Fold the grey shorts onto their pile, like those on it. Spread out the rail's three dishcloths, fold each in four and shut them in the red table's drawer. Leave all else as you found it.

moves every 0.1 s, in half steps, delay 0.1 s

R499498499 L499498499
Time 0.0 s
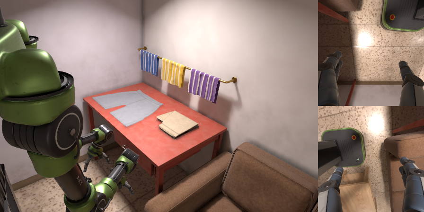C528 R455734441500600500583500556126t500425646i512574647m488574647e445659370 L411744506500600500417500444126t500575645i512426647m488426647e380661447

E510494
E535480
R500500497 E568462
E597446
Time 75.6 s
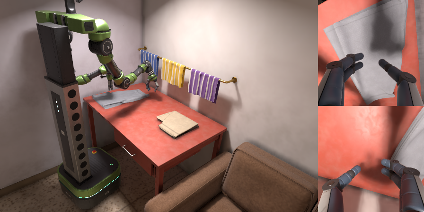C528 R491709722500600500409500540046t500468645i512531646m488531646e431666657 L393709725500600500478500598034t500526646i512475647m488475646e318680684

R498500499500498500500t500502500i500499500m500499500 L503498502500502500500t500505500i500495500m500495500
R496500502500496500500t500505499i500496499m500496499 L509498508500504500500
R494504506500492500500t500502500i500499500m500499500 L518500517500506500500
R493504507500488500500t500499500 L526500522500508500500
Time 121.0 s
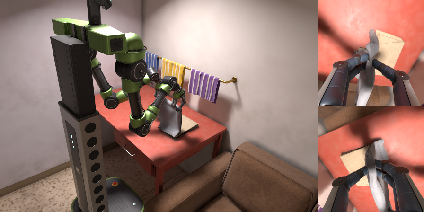C528 R541683586507600506411509455005t500491642i512512645m488513645e477679519 L510684624508600506567491573004t500509642i512488645m488487645e421675593

R528534525 L526534524
R528534525 L528534525
R528534525 L528534525
R528534525 L528534525
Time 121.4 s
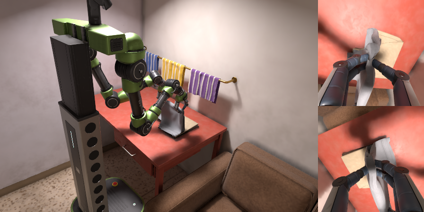C528 R546690590507600506411509455005t500491642i512512645m488513645e478678521 L515690629508600506567491573004t500509642i512488645m488487645e423674595

R528534525 L526532524
R528532525 L527532527
R528532525 L527532527
R528534525 L527534527
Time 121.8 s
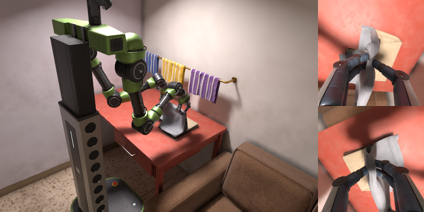C528 R551696595507600506411509455005t500491642i512512645m488513645e481677523 L520696633508600506567491573004t500509642i512488645m488487645e426673596

R528534525 L528534525
R529534523 L526534524
R527534522 L526534524
R527534522 L526534524
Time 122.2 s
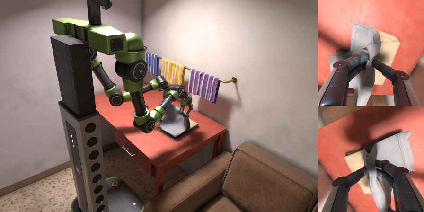C528 R557703600507600506411509455005t500491642i512512645m488513645e483676526 L525703638508600506567491573004t500509642i512488645m488487645e429671598

R526534524 L526534524500500500500
R526534524500500500500 L526534524
R528534525 L526534524
R526536524 L526536524500500500500
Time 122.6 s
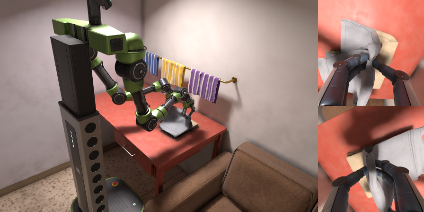C528 R562709604507600506411509455005t500491642i512512645m488513645e487675529 L531709642507600506567491573004t500509642i512488645m488487645e433669600

R526536524500500500500 L526536524
R527536522 L526536524
R529534523 L526534524500500500500
R527534522500500500500 L526534524
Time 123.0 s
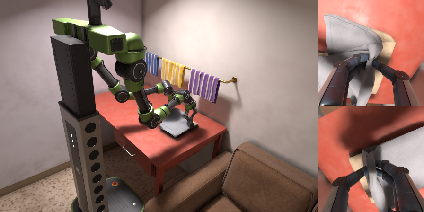C528 R568717609506600505411508455005t500491642i512512645m488513645e491673534 L536717647507600505567492573004t500509642i512488645m488487645e439665604

R526534524 L526534524499500502500
R527534522499500502500 L526534524
R527532522 L524534523499500502500
R524530519497502501500 L522532520499500502500
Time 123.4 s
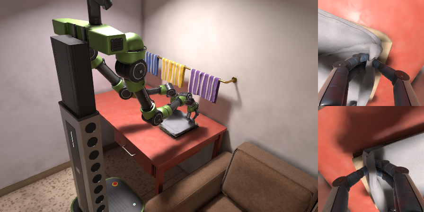C528 R572723613506600505411507455005t500491642i512512645m488513645e495670538 L541723651506600505568493573004t500509642i512488645m488487645e445661606

R521526517497502501500 L518526518499500502500
R515522514 L515522514499500502500
R511520510499500502500 L512520512
R509522509 L509520509
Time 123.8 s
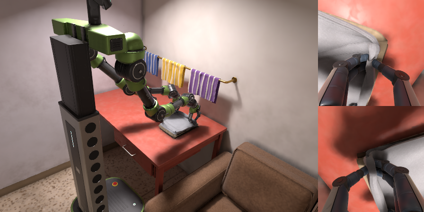C528 R576726616505600503411506455005t500491642i512512645m488514646e499667543 L545727654504600504568494574004t500509642i512488645m488487645e451654610

Ri500485494 Lt500484492
hold
hold
L501518503500500500500
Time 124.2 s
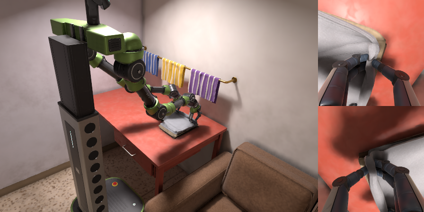C528 R577727617504600503411505455005t500491642i512512645m488514645e501665544 L546727655504600504568495574004t500509642i512488645m488487645e454651611

hold
hold
hold
hold
hold
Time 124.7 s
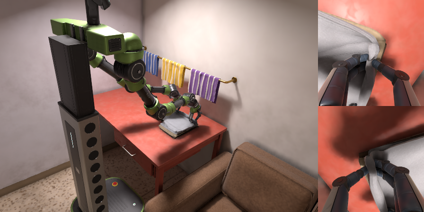C528 R577727617504600503411505455005t500491642i512512645m488514645e501665544 L546727655503600503568495574004t500509642i512488645m488487645e455651611

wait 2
R503514504 L502512505
R504510504 L504506506t500485493
R506504505t500507497i500492497m500490496 L504500506t500493496i500508497m500508496
R504498504t500492502i500505500m500503500 L504494506t500508501i500494500m500495500
R503492504t500481503i500514501m500512501 L503490504t500519504i500485502m500486502
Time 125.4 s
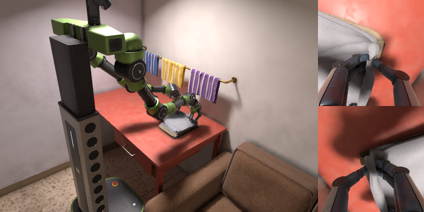C528 R578726617503600503411504455007t500490642i512513645m488515646e502665545 L547727656503600503568495574005t500510642i512487645m488487645e455651611

R501488503t500480503i500515501m500513501 L503486504t500520504i500484502m500485502
R501488503t500483502i500515501m500513501 L502488501t500516503i500485502m500486502
R499490502t500494501i500511501m500510500 L500490500t500506501i500489501m500489501
R499492502t500500501i500503500m500504500 L500492500t500501499
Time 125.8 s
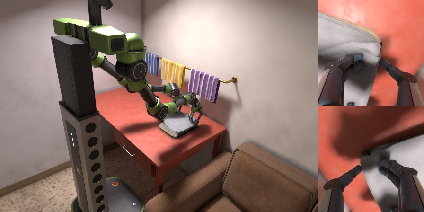C528 R579725618504600503411505455042t500469645i512528646m488528647e502665545 L548725657503600503568495574041t500530646i512472647m488472647e455651611

R501496503t500502500i500498500m500499500 L501494503t500499499i500498500
R503496504i500497500 L501496503i500503500m500498500
R503496504 L501496503i500504500m500503500
R504494502 L501496503i500504500m500504500
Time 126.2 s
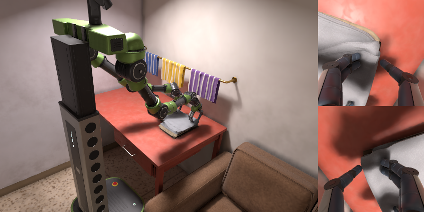C528 R580725619504600503411505455041t500471646i512529646m488529646e502664546 L548724657504600504568495574044t500529645i512469647m488467647e455650612

R502494501m500499500 L501494503
R502492501 L501490503
R499488502 L499486502
R499480502 L499478502
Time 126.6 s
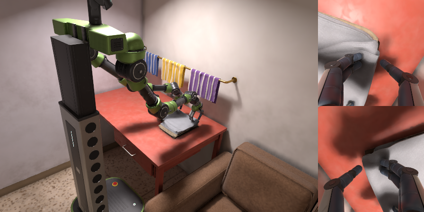C528 R580723619504600503411505455041t500471645i512528646m488528646e503663546 L549723658504600504568495574041t500529645i512472647m488471647e456649612

R499472502 L499468502
R499464502 L500458500
R500456500 L497452501
R498450499 L496448500
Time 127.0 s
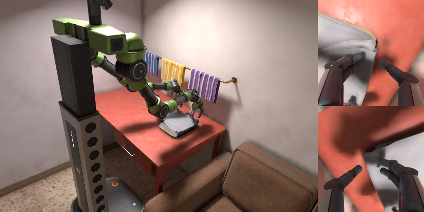C528 R581719620504600503411505455041t500471645i512528646m488528646e503663546 L550718658504600504568495574041t500529645i512472647m488471647e455650612

R497446496 L490446502
R495446493 L482446505
R493446488 L473448509
R490450484 L465452512
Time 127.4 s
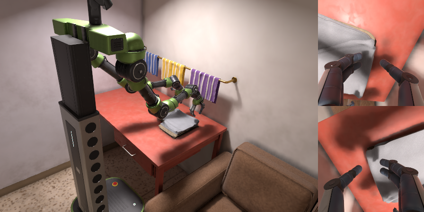C528 R580710619504600503411505455040t500471645i512528646m488528646e503663546 L548709659504600504568495574041t500529645i512472647m488471647e453652612

R487454480 L462456514
R487460480 L462462513
R489466481 L468470511
R492476485 L473478509
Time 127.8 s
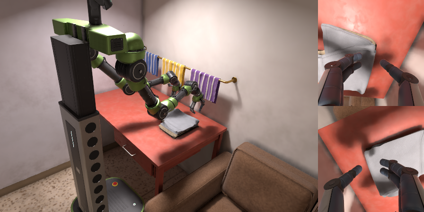C528 R579701616504600504411505455040t500471645i512528646m488528646e502665544 L541701661504600504568495573041t500529645i512472647m488471647e448656612

R494484490 L479486505
R496490494 L487490503
L493496501
hold
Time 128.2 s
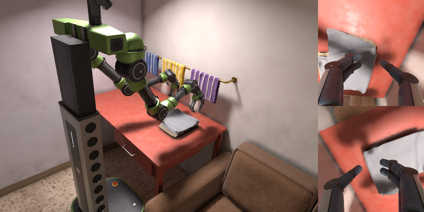C528 R578699614504600503411505455040t500471645i512528646m488528646e502665544 L539699662504600504568495573041t500529645i512472647m488471647e447658612

hold
hold
R499494493500504500500t500502500i500498500m500498500 L495494493500498500500t500498501i500502500m500503500
R501490485503508499500t500504499i500497500m500497500 L491490487500492500500t500496499i500504499m500504499
R499490475504516497500t500502500i500498500m500498500 L483492480497486501500t500498500i500502500m500502500
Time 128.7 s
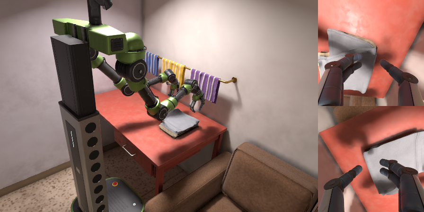C528 R578699614504600503410505456039t500471645i512528646m488527646e502665544 L538699662504600504567495574039t500529646i512473647m488472647e446658612

R495492469505522498500t500505499i500497499m500497499 L474496476496482503500m500501500
R492492462505530498500t500500501i500500501m500500501 L465500472495476502500
R488494456508536497500m500501500 L458502468493468501500
R488494452511542496500i500501501 L453504464494462499500
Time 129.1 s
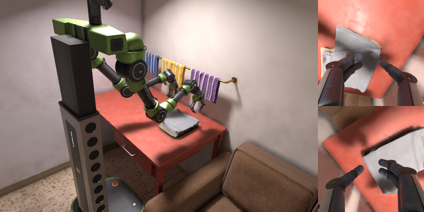C528 R578698608506600506405507470034t500475645i512526646m488525647e500667541 L534698657503600502558497582036t500527645i512474647m488474647e445660610

R488494447513548495500t500499500 L454504462495456497500
R490492448516550495500 L454506462496454494500
R489494450517548493500 L459506466497452492500
R489496454519546494500 L463506471499452488500
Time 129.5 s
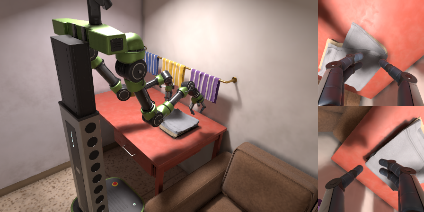C528 R576697599511599513401511499036t500473646i512526647m488526646e495671535 L526699651505600499534499594036t500527645i512474647m488474647e439664606

R492496458520546492500 L468506475500452487500
R494496462522544491500 L471506481502452483500
R495496464522544491500 L476504486503452481500
R496496467524542492500 L480502490504454478500
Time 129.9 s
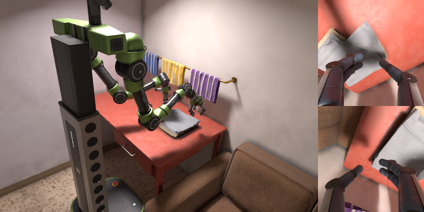C528 R575696592521596521405514528036t500473646i512526647m488526646e490674529 L521700647515599503504497600036t500527645i512474647m488474647e434668602

R498494472527540491500 L485500495506454474500
R499494475527538491500 L488498501507454472500
R500494478527536491500 L493494505508456470500
R503494481527534491500 L497490510509456469500
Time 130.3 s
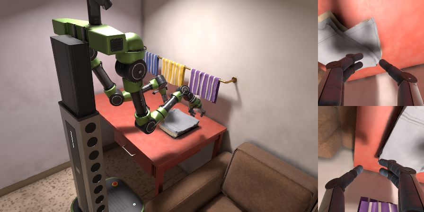C528 R576695587532590530416512553036t500473646i512526647m488526646e485677524 L519700646528595512475495597036t500527645i512474647m488474647e429671599

R505494485529532490500 L502486514512456466500
R507492486531532491500 L504480520511458463500
R508492488531532491500 L506476523512458461500
R508492493530530493500 L507470526511460459500
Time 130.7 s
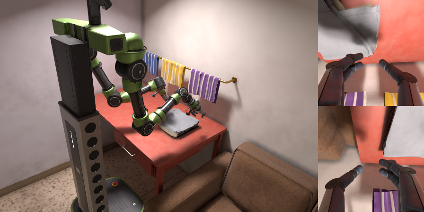C528 R578694585545580539431504572036t500473646i512526647m488526646e481678520 L520697650544585530447498585036t500527645i512474647m488474647e425673596

R511490496532530494500 L511466528512460457500
R513492500533528492500 L514462529514462453500
R513492504535526493500 L518460531515464452500
R515494510536522491500 L520458532516466450500
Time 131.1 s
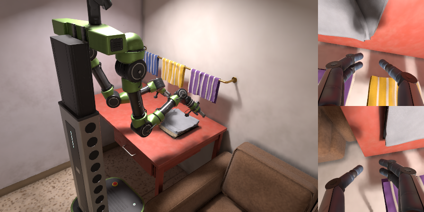C528 R580693584555571544443493582036t500473646i512526647m488526646e479678519 L523691655555570546431507572036t500527645i512474647m488474647e424674596

R517494515538518492500 L521458530516470450500
R516496521540514491500 L524458528517474448500
R515498528542512492500 L528462525516478445500
R513502533544510493500 L530464521515482443500
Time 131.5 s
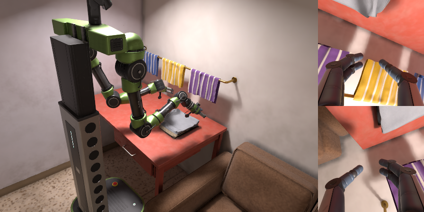C528 R584691588563557553451476584036t500473646i512526647m488526646e478679517 L527684661563546562423524560036t500527645i512474647m488474647e424674595

R513502538546506494500 L531468518516488441500
R509504540547504494500 L532472511514492440500
R508506542549502495500 L534478503511496441500
R503508544552500499500 L535484497506500438500
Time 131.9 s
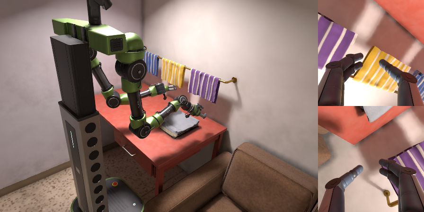C528 R586692595567538563454455576036t500473646i512526647m488526646e477679516 L534678664569516570431545557036t500527645i512474647m488474647e424674595

R500510545555498501500 L536492491503506439500
R497512543558498504500 L534504486500510437500
R494514539562498506500 L533514478494514439500
R491516536563498509500 L531526473487518440500
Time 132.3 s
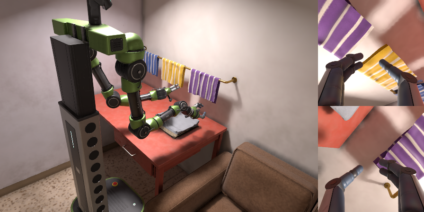C528 R587694604567512573454428553036t500473646i512526647m488526646e476679515 L541677662572485568458568560036t500527645i512474647m488474647e424674595

R489518530565498512500 L530536470480522441500
R488520521566500515500 L525552468473524442500
R488522512568502516500 L521562466467526446500
R490524502564502518500 L515570465461524452500
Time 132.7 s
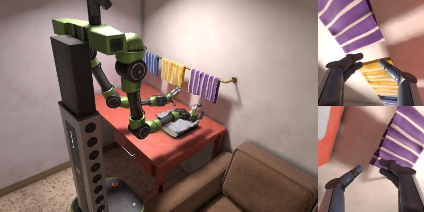C528 R585697609567487573461410520036t500473646i512526647m488526646e476679515 L547685656573468561493585552036t500527645i512474647m488474647e424674594

R491524496560504518500 L510572467460524458500
R495520488552504517500 L506570470462520468500
R495518487542504514500 L502564474466518474500
R495514487532504511500 L498548481473512482500
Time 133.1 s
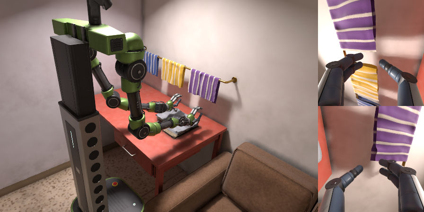C528 R584700607571472565471405492036t500473646i512526647m488526646e476679515 L549696651573466560517593533036t500527645i512474647m488474647e424674594

R496510489522504509500 L497536487479510488500
R496506494 L497520492
hold
hold
